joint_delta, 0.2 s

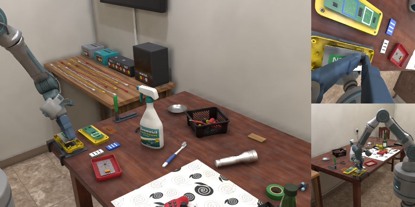R joints 18 36 114 -38 43 -120, 448 -239 58, -22 -36 -91, -68 -61 41, 9. Torso joints 108. Base. Camera -763 -755 780, 90 11 -42, 9 -99 -5

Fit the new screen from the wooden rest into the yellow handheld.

R502508497494503504498 B500500500
